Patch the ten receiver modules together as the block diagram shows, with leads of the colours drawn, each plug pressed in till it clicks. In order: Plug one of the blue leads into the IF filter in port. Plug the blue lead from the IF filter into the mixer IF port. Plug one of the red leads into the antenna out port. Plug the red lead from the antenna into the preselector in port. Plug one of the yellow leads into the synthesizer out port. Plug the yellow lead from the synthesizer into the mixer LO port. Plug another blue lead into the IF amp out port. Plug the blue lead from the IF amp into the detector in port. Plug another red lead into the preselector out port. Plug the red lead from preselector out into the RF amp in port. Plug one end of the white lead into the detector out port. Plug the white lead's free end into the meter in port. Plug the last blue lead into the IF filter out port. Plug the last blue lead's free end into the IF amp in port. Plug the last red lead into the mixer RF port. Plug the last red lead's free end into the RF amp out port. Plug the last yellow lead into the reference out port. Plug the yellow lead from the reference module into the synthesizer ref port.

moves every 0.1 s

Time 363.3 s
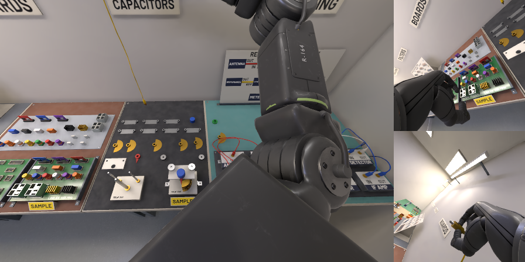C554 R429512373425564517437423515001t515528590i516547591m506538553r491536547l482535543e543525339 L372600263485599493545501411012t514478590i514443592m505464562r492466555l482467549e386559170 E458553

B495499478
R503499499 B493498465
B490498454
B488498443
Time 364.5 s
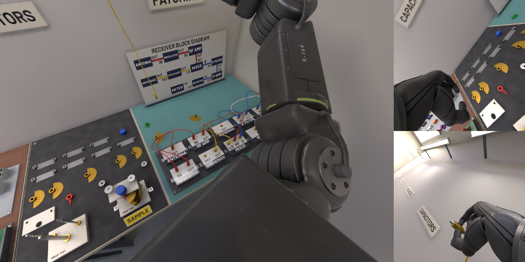C554 R429512374425564517438423515001t515528590i516547591m506538553r491536547l482535543e547525338 L372599263485599493545501411012t514478590i514443592m505464562r492466555l482467549e385559172 E458553

B486498435
B488498444
B490498455
B492498466
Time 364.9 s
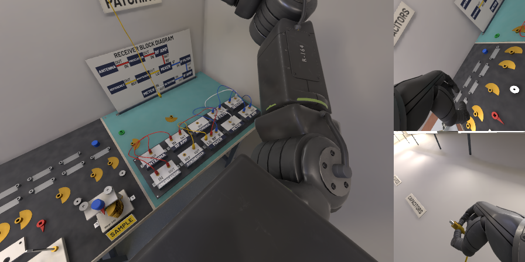C554 R429512374425564517438423515001t515528590i516547591m506538553r491536547l482535543e542525340 L371599263484599493545500411012t514478590i514443592m505464562r492466555l482467549e386559170 E458553

Rt502512494 B495499478
B498500490
hold
hold
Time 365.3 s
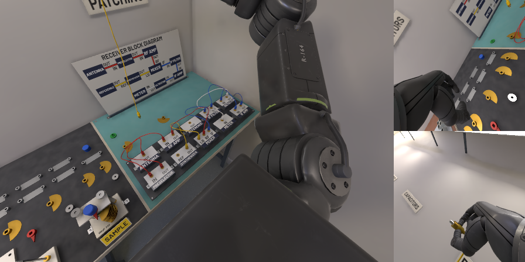C554 R429512374425564517438423515001t515528590i516546591m506538553r491536547l482535543e542525340 L371599263484599493545500411012t514478590i514443592m505464562r492466555l482467549e386559170 E458553

hold
hold
hold
hold
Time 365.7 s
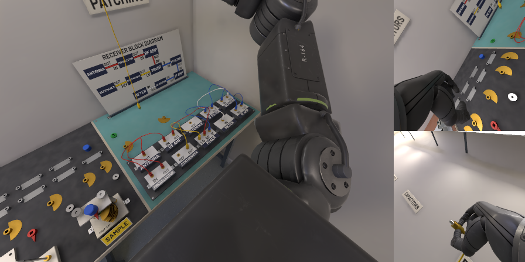C554 R429512374425564517437423514001t515528590i516546591m506538553r491536547l482535543e543525340 L372599263485599493545501411012t514478590i514443592m505464562r492466555l482467549e386559170 E458553

hold
hold
hold
hold
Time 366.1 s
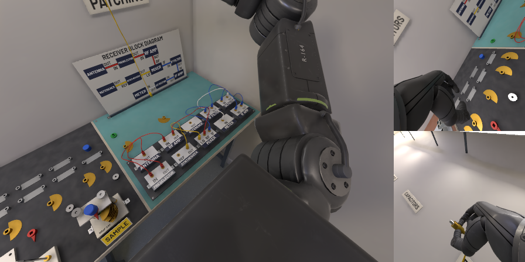C554 R429512374425564517437423515001t515528590i516546591m506538553r491536547l482535543e543525339 L372600263485599493545500411012t514478590i514443592m505464562r492466555l482467549e386559170 E458553

hold
hold
hold
hold
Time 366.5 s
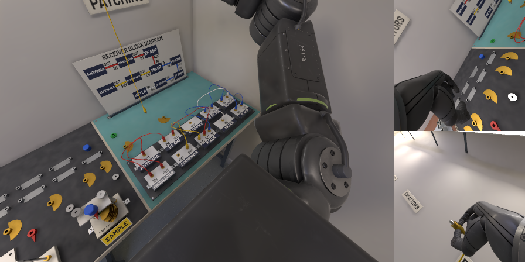C554 R429512374425564517437423515001t515528590i516546591m506538553r491536547l482535543e543525340 L372599263485599493545501411012t514478590i514443592m505464562r492466555l482467549e386559170 E458553

hold
hold
hold
hold
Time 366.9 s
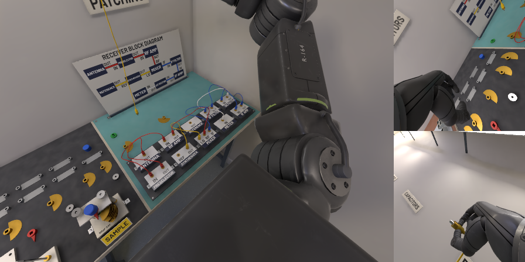C554 R429512374425564517437423515001t515528590i516546591m506538553r491536547l482535543e543525339 L372599263485599493545501411012t514478590i514443592m505464562r492466555l482467549e386559170 E458553

hold
hold
hold
hold
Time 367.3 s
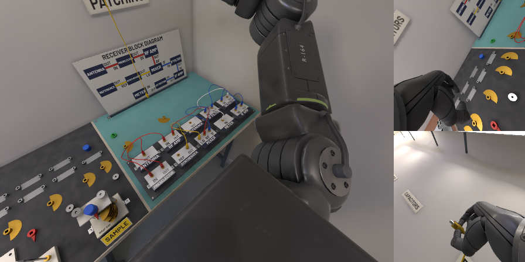C554 R429512374425564517437423515001t515528590i516546591m506538553r491536547l482535543e543525339 L372599263485599493545501411012t514478590i514443592m505464562r492466555l482467549e386559170 E458553

hold
hold
hold
hold
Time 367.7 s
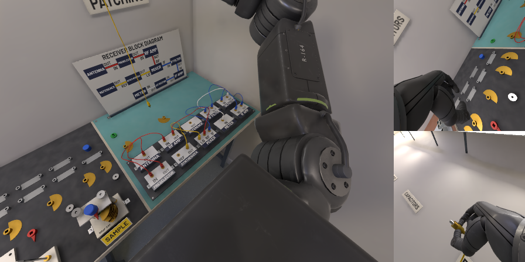C554 R429512374425564517437423515001t515528590i516546591m506538553r491536547l482535543e543525339 L372599263485599493545501411012t514478590i514443592m505464562r492466555l482467549e386559170 E458553

hold
hold
hold
hold
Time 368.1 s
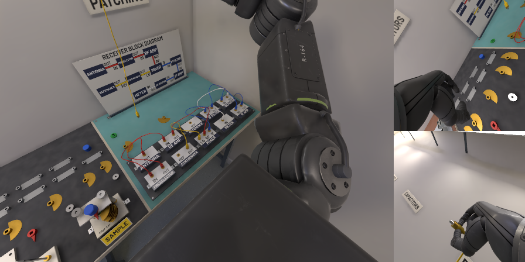C554 R429512374425564517437423515001t515528590i516546591m506538553r491536547l482535543e543525339 L372599263485599493545501411012t514478590i514443592m505464562r492466555l482467549e386559170 E458553

hold
hold
hold
hold
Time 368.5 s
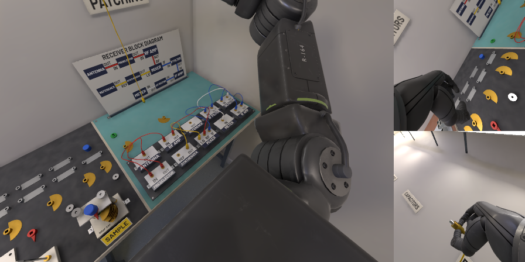C554 R429512374425564517437423515001t515528590i516546591m506538553r491536547l482535543e543525339 L372599263485599493545501411012t514478590i514443592m505464562r492466555l482467549e386559170 E458553

hold
hold
hold
R501501495
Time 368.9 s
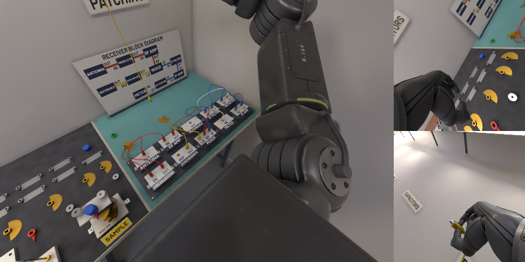C554 R429512374425564517437423515001t515528590i516546591m506538553r491536547l482535543e543525339 L372599263485599493545501411012t514478590i514443592m505464562r492466555l482467549e386559170 E458553

R500503491500500499500
R500505486
R500506484
R500507483500500499500
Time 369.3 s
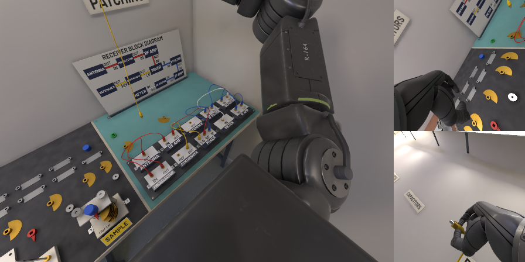C554 R429514370426565517437424515001t515528590i516546591m506538553r491536547l482535543e544524339 L372599263485599493545501411012t514478590i514443592m505464562r492466555l482467549e386559170 E458553

R500507482500500498500
R500508482
R500508481499500498500
R500512482499500497500
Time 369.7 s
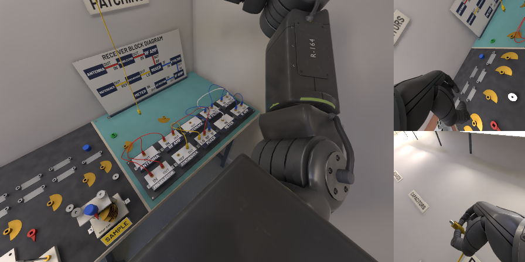C554 R428516366427566517436425515001t515528590i516546591m506538553r491536547l482535543e546520337 L372599263485599493545501411012t514478590i514443592m505464562r492466555l482467549e386559170 E458553

R500516482499500496500
R500523484499500494500t501512495i503487491
R500528486498500493500
R500529490498500492500
